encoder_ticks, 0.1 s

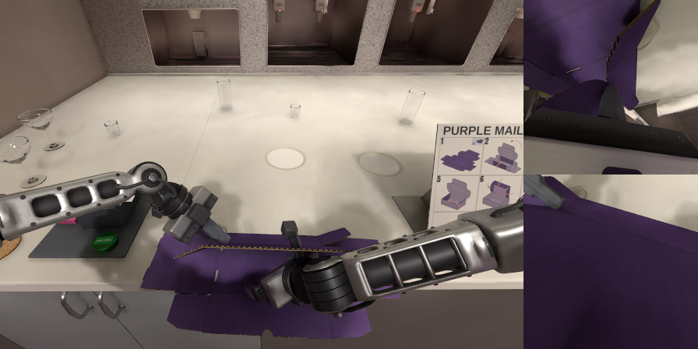R joints 73 32 -114 117 -160 57 -98, 402 -30 18, 52 32 -79, 53 -85 0, 109. L joints 68 41 -86 86 -72 55 -92, 465 79 63, -5 -62 -78, 83 -46 31, 0. Torso joints 475. Base. Head -1 38. Camera 123 -2 511, 79 -1 -62, -2 -100 0
2880,2407,750,3382,226,2696,930,109,2819,2509,1064,3027,1234,2676,1001,0,475,0,0,2048,2038,2483

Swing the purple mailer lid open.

2880,2396,744,3370,246,2691,920,110,2808,2486,1040,3006,1221,2683,1024,0,473,0,0,2048,2037,2483
